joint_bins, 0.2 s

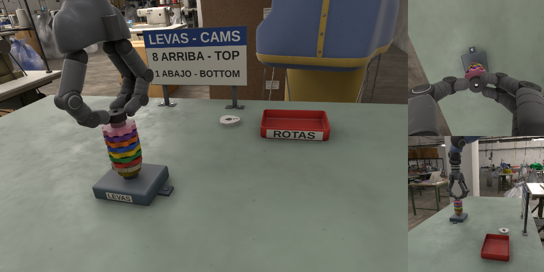R joints 123 12 -136 84 -55 36 -23, 888 -81 144, -1 1 -100, -100 -5 1, 21, tips 0 -23 158, 15 18 159, -15 22 160. Torso joints 624. Camera 1140 294 315, -70 -54 -46, -58 81 -8

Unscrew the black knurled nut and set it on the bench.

136 121 112 131 147 136 55 10 128 128 128 128 128 128 128 128 128 127
